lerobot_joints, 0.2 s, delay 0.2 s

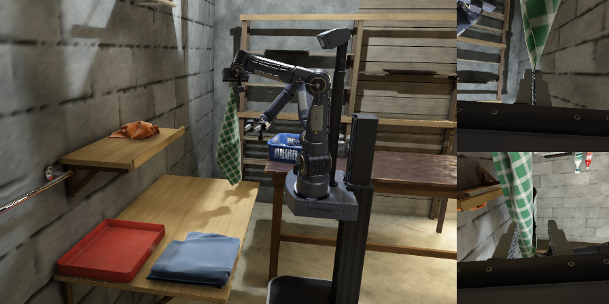R joints 6 11 -19 126 72 83 -142, 372 -126 381, 26 96 -3, -96 26 0, 41. L joints -75 13 -70 74 48 77 -67, 451 44 625, 30 -83 -47, 94 34 0, 2. Torso joints 555. Base. Camera 197 1696 770, 15 -95 -27, -99 -16 2
{"right_j1.pos": 6.1, "right_j2.pos": 10.6, "right_j3.pos": -18.9, "right_j4.pos": 126.2, "right_j5.pos": 71.8, "right_j6.pos": 82.6, "right_j7.pos": -142.5, "right_grip.pos": 37, "left_j1.pos": -74.6, "left_j2.pos": 12.6, "left_j3.pos": -69.7, "left_j4.pos": 74.0, "left_j5.pos": 47.9, "left_j6.pos": 76.7, "left_j7.pos": -66.7, "left_grip.pos": 2, "t1.pos": 554.6, "forward.pos": 0.0, "left.pos": 0.0, "turn_left.pos": 0.0}

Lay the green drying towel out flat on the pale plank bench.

{"right_j1.pos": 2.9, "right_j2.pos": 6.3, "right_j3.pos": -16.6, "right_j4.pos": 126.4, "right_j5.pos": 73.5, "right_j6.pos": 79.0, "right_j7.pos": -137.0, "right_grip.pos": 35, "left_j1.pos": -74.6, "left_j2.pos": 12.6, "left_j3.pos": -69.6, "left_j4.pos": 74.0, "left_j5.pos": 47.9, "left_j6.pos": 76.8, "left_j7.pos": -66.8, "left_grip.pos": 0, "t1.pos": 554.6, "forward.pos": 0.0, "left.pos": -0.1, "turn_left.pos": 0.0}
